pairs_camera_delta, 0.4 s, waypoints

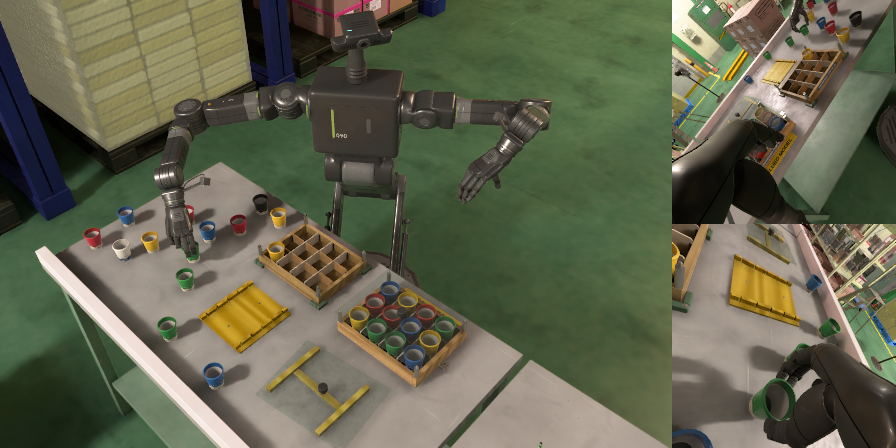R -446 69 1978, 4 75 66, 27 63 -73, 44, tips 15 16 124, 24 75 125, 6 75 126, -10 40 65, -21 39 59. L 400 -95 1810, 4 75 66, 94 -25 22, 96, tips 15 12 123, 21 -106 124, 4 -106 125, -13 -107 122, -28 -104 102. Base. Camera 2265, -4 -75 -66

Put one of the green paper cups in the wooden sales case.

R: position x=+67 y=-35 z=-47 rotation rx=-0.1 ry=+0.6 rz=+0.0 grip=-16 thumb thumb_x=+0 thumb_y=+6 thumb_z=-1 index index_x=+0 index_y=-2 index_z=+0 middle middle_x=+0 middle_y=-3 middle_z=-1 ring ring_x=+0 ring_y=+0 ring_z=-4 little little_x=+0 little_y=+1 little_z=-3 | L: position x=+0 y=+0 z=+0 rotation rx=+0.3 ry=-0.1 rz=-0.1 | base forward=+0 left=+0 turn_left=+0.0
